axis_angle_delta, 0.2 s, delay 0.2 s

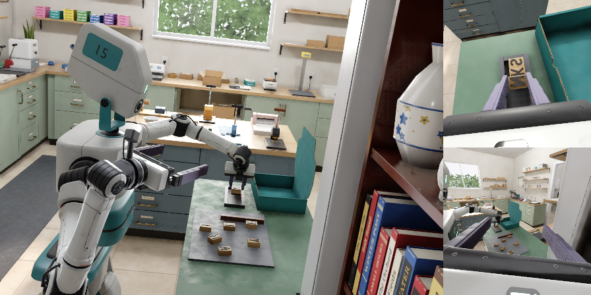R 330 -317 1330, 47 88 -7, 87 -48 -13, 128. L 499 605 916, -2 61 -79, 100 3 0, 44. Base. Camera 449 -1414 1704, -2 96 -29, 99 5 10

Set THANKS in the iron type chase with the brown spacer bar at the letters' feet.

right position: 0.0 0.0 0.0
left position: 0.0 0.0 -1.0; gripper: 3.5
base: 0.0 0.0 0.0
